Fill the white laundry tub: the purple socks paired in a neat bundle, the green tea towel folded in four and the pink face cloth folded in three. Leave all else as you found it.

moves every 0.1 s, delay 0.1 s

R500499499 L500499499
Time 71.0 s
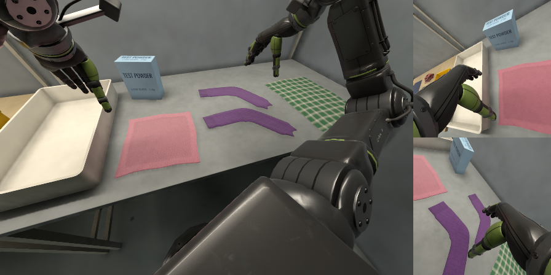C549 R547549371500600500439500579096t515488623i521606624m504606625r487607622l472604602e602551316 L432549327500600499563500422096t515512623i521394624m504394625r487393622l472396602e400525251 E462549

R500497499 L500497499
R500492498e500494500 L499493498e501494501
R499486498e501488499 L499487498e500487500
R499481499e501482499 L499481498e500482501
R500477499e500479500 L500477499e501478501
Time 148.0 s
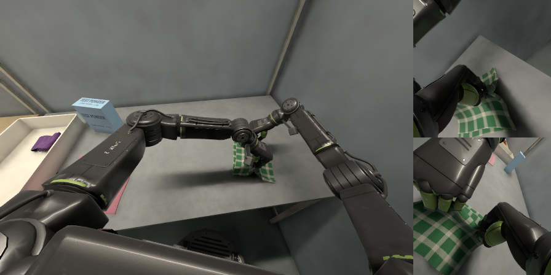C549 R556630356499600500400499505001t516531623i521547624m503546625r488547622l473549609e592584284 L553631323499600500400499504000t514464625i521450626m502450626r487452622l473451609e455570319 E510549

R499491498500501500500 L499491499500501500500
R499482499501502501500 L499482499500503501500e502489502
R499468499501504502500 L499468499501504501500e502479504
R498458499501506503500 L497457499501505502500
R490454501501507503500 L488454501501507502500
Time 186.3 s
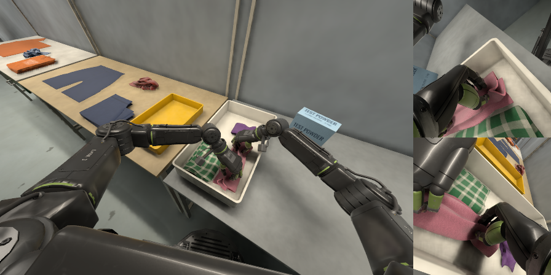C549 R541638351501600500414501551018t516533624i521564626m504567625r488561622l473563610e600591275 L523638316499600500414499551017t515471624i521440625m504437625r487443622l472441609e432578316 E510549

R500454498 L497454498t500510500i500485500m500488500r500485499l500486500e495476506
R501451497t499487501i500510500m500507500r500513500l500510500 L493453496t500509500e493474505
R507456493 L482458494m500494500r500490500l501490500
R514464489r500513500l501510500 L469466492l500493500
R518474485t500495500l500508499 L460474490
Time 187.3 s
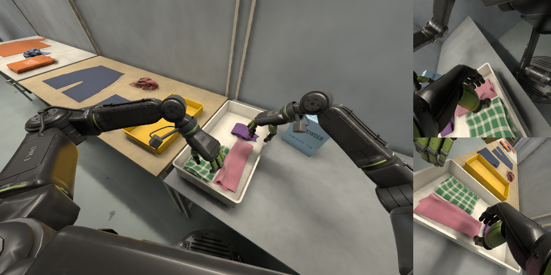C549 R554604341501600500414501551040t515519624i521574626m504574625r487575622l472577609e613577270 L496605309500600500414500550040t515481624i521425625m504426625r487426622l472423610e404561309 E510549

R514490489 L470491492
R509493493 L480494494
R505497496 L491497497
hold
L500499500
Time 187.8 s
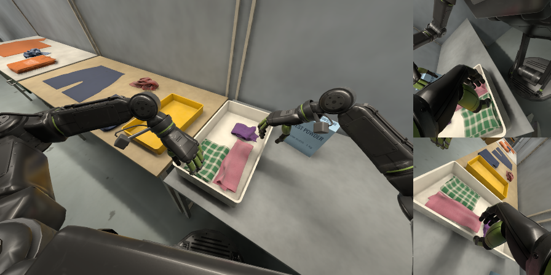C549 R561600337501600500414501551040t515519624i521574626m504574625r487575622l472577609e618575265 L482601305500600500414500550040t515481624i521425625m504426625r487426622l472423610e392558300 E510549

hold
hold
hold
hold
hold
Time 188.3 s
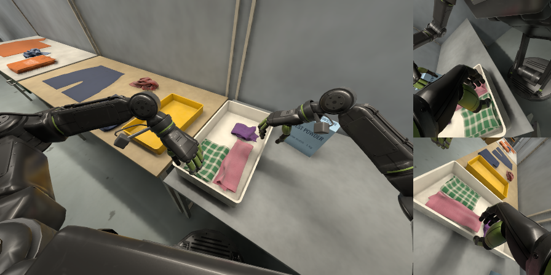C549 R561600336501600500414501551040t515519624i521574626m504574625r487575622l472577609e618575265 L482601305500600500414500550040t515481624i521425625m504426625r487426622l472423610e392558300 E510549

hold
hold
hold
hold
hold
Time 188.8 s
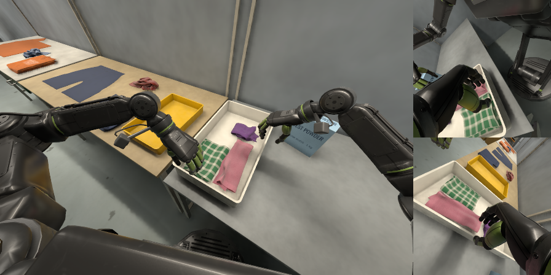C549 R561600336501600500414501551040t515519624i521574626m504574625r487575622l472577609e618575265 L482601305500600500414500550040t515481624i521425625m504426625r487426622l472423610e392558300 E510549

done
